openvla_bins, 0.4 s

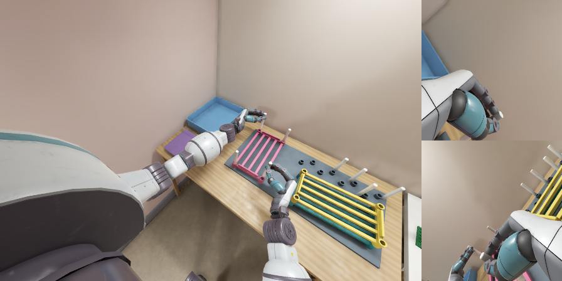R 270 121 701, -34 -69 63, 94 -24 25, 8, tips 21 43 152, 30 71 155, 5 72 154. L 304 -143 932, 100 -1 9, 7 75 -66, 8, tips 21 -44 154, 30 -72 155, 6 -72 155. Base. Camera 760, 0 -66 -75

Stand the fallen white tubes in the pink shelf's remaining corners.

125 141 138 127 128 130 0 128 128 128 128 128 128 128 128 128 126 141 136 128 128 128 0 128 128 128 128 128 128 128 128 128 128 128 128
